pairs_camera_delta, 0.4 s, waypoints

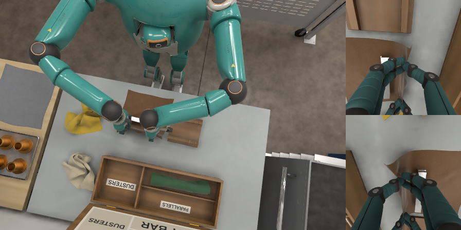R -218 51 899, -2 28 96, 21 -94 28, 0, tips 0 -6 146, 12 4 147, -12 4 147. L -87 82 895, -3 29 96, -22 93 -28, 0, tips 0 6 145, 12 -4 146, -12 -5 146. Base. Camera 1804, 0 -17 -99

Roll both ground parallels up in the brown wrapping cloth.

R: position x=+4 y=-26 z=+0 rotation rx=-5.0 ry=-1.2 rz=+0.4 grip=+1 thumb thumb_x=+0 thumb_y=+27 thumb_z=-17 index index_x=+0 index_y=-21 index_z=-11 middle middle_x=+0 middle_y=-22 middle_z=-13 | L: position x=+5 y=-25 z=+0 rotation rx=-5.1 ry=-1.1 rz=+0.2 grip=+1 thumb thumb_x=+0 thumb_y=-25 thumb_z=-16 index index_x=+0 index_y=+19 index_z=-11 middle middle_x=+0 middle_y=+20 middle_z=-11 | base forward=+0 left=+0 turn_left=+0.0
